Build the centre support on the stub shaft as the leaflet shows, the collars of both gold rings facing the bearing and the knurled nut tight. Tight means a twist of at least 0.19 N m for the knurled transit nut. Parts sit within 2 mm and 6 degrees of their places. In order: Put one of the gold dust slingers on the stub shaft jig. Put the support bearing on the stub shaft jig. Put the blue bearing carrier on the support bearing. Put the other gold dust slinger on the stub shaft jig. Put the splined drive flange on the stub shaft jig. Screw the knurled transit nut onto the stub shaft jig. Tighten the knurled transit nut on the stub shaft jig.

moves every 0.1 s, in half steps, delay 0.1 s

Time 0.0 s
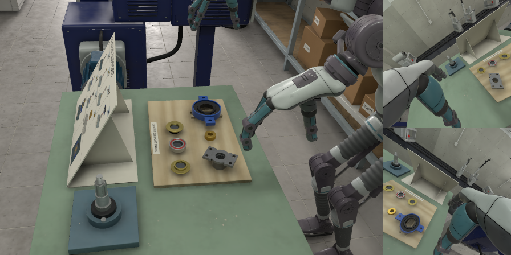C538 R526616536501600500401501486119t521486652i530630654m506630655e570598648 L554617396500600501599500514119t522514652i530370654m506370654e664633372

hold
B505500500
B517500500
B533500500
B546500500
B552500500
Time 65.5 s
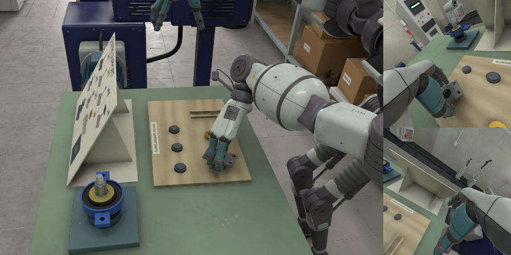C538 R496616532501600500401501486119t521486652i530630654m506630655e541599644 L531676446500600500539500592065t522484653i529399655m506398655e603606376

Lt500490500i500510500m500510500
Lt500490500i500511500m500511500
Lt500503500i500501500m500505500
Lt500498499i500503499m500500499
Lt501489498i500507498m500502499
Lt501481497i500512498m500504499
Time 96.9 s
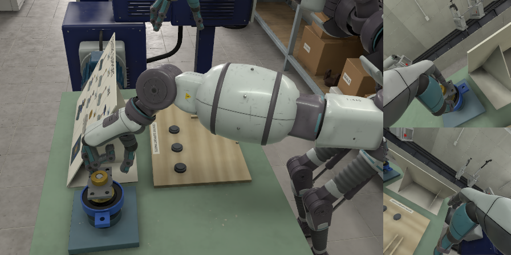C538 R496616533501600500401501486119t521486652i530630654m506630655e541598644 L463648402500600499599500517027t522473653i522407655m509445579e600595378

L536500477i500509499
L525502460
L513502453i499500500
L495502456i498496500
L481502463i498494501e487498506
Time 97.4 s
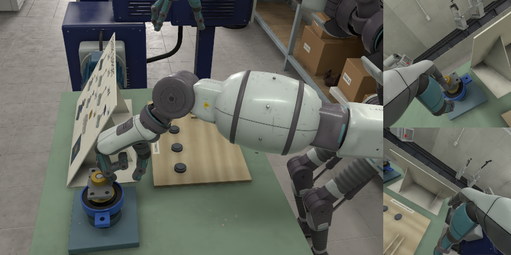C538 R497616532501600500401501486119t521486652i530630654m506630655e541598644 L470648393499600500599501517021t522473653i523418653m509445579e608596374

L472502483t500501500i498493501m500500503e476492513
L468502501i498492501
L468500523i498492501m500500503
L473500539i498493501
L484500556i499497500
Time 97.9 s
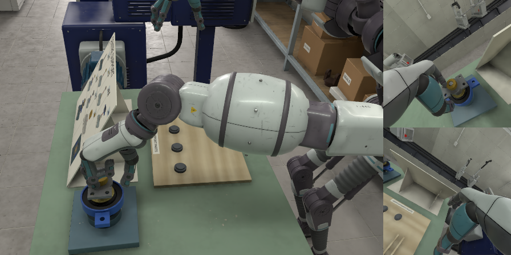C538 R496616531501600500401501486119t521486652i530630654m506630655e540598644 L463648391500600500598500518027t522474653i521407655m509445582e603596377

L502502560i500504499
L520500544i501510499
L532498522i501512499
L538498501i501514499e531494484
L538500482i501513499
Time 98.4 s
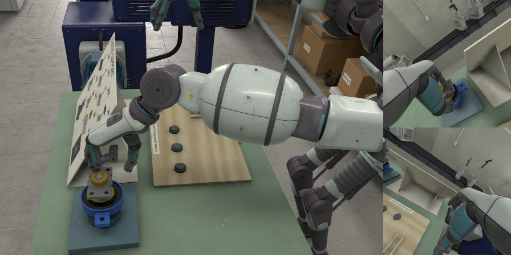C538 R496616532501600500401501486119t521486652i530630654m506630655e541599644 L465649402500600500599500517028t522474653i522406654m509445582e602596377

L537500486i499509499
L530504500i499503500
L495500519500500500500i499497500m500501503
L458500527t500501501i499494501m500501506
L438500514i499494501m500500507
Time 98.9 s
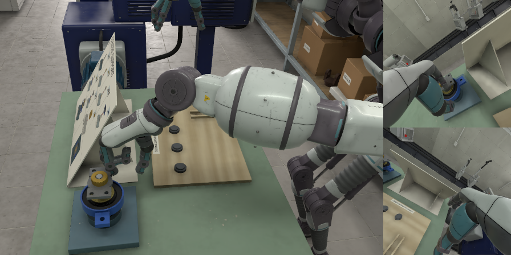C538 R497616531501600500401501486119t521486652i530630654m506630655e541598644 L469648402499600500599501517024t522474653i523414654m509446584e608595374

L437502486t500501500m500499506e451496529
L454500456m500500503
L474496442499494502500i500499500m500500503
L490498458499468502500e487518506
L498498489499440502500e484528509
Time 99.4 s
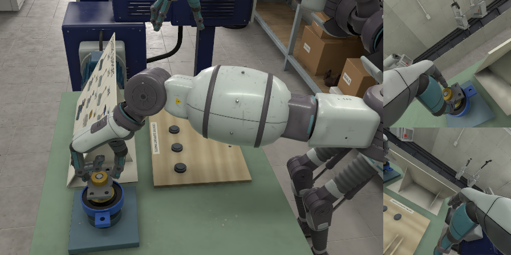C538 R496616532501600500401501486119t521486652i530630654m506630655e541598644 L457648394500600500598500521027t521475653i522409655m509446592e596595381

L499498504497420501500
L496496505497410503500
L497498503495408502500
L500498500496408501500e433486557
L500498500496430501500
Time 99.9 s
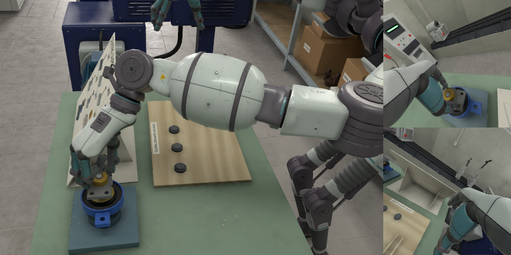C538 R496616532501600500401501486119t521486652i530630654m506630655e541598644 L457648394500600501555499583028t521475653i522409655m509446593e587598387

L500500500496468499500
hold
L503500499498498499500
hold
hold
